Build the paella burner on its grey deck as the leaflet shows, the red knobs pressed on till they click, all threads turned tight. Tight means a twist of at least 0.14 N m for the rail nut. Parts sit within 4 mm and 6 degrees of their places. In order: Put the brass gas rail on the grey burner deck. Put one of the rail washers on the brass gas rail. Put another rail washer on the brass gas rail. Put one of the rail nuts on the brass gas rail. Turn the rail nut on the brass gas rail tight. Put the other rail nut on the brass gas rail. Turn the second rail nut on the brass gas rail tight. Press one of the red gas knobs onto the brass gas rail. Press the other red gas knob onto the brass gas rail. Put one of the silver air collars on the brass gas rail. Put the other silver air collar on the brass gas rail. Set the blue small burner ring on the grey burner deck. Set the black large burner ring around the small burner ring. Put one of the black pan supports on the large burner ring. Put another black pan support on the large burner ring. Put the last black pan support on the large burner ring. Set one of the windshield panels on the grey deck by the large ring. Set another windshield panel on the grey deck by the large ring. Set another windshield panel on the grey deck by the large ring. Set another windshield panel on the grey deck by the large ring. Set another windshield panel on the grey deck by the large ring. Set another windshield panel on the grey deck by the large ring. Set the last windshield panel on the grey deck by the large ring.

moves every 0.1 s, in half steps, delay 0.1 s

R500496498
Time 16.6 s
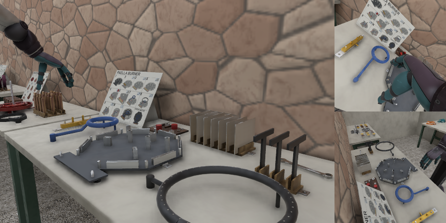C512 R385528517500600500572500569096t515488623i521606624m504606625r487607622l472604602e334421434

hold
Ri501500500r500489501l500498501
Ri502500500m501500500r500458494l502476507
Rm502500500r502437467l506446496
Rm502500500r503451448l507440468
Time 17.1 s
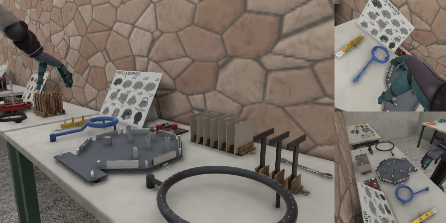C512 R385527517500600500572500569096t515488623i523605624m505606625r487574619l473587608e334421434

Ri501500500l505464455
Rl501491466
Rl500501485
Rt500501500i500499500m500499500r500501495l500501494
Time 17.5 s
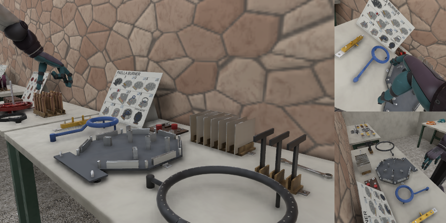C512 R385527517500600500572500569096t515488623i524605624m506606625r490539571l479538563e334421434

R500490500500498500500t500512501i500485501m500488500
R500478504500496500500i500485501
R498474524500484500500t500514501i500488500m500488500
R499482552500466500500t500512500i500489500m500488500
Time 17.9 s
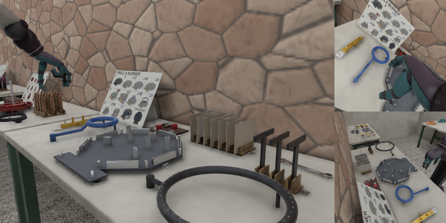C512 R385526517500600500571500570079t515499624i524591625m506595625r490540566l479539559e334421433

R497496585500448500500t500513500i500488500m500488500
R497506607502436500500t500511500i500495500m500488500
R497514623502426500500t500504500i500495500m500495500
R496524637502416500500t500503500m500496500
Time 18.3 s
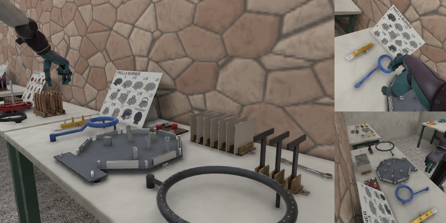C512 R385526530500600499550501587052t515514624i524580625m506580625r490540566l479539559e339422440

R495538649502408502500i500498500
R496554653504406502500t501513498i500494499m500493498r500501498l500500498
R495570651504408502500t500505499i500497499m500497499r500500499l501500500
R497586645504412502500t500498500i500501500m500501500r500500501l500500501
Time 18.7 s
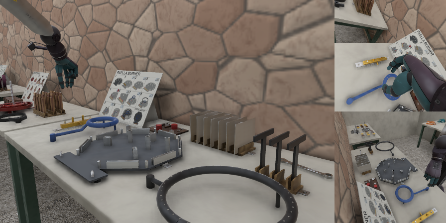C512 R384533553500600498503502600039t516521624i524575625m506575624r490540565l479539558e360430454

R494598639504416502500r500500501l500500501
R496608633502418502500
R495612625502422502500
R495614611502430500500
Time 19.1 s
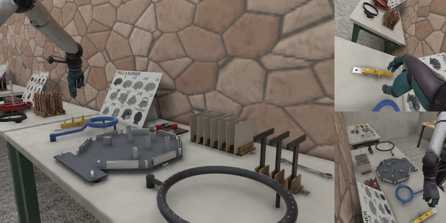C512 R383548576500600499458501591046t515517624i524577625m506577625r490540566l479539559e383452472

R497608591502442500500
R498592559502462500500
R499572530502478500500
R499544508
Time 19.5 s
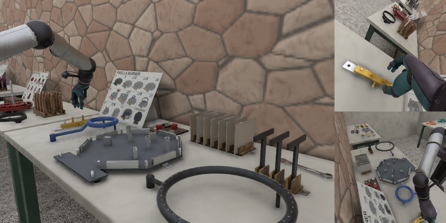C512 R383564590500600499433500574046t515516624i524577625m506577625r490540566l479539559e387480490

hold
hold
hold
hold
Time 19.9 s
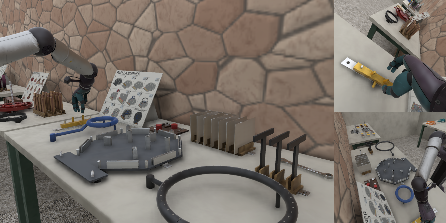C512 R383569591500600500431500573046t515516624i524577625m506577625r490540566l479539559e387486492

hold
R500496498
hold
R500502498
R500514498
R500530500
R500544502
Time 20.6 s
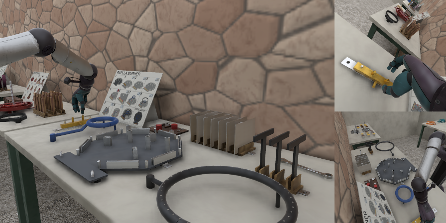C512 R383570591500600500431500573046t515516624i524577625m506577625r490540566l479539559e387486493

R500552502
R500554500
R500546498
R500538496
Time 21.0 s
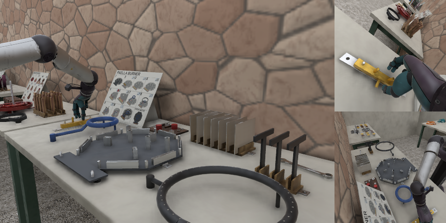C512 R383579592500600500431500573046t515516624i524577625m506577625r490540566l479539559e387492494

R500524496
hold
hold
hold
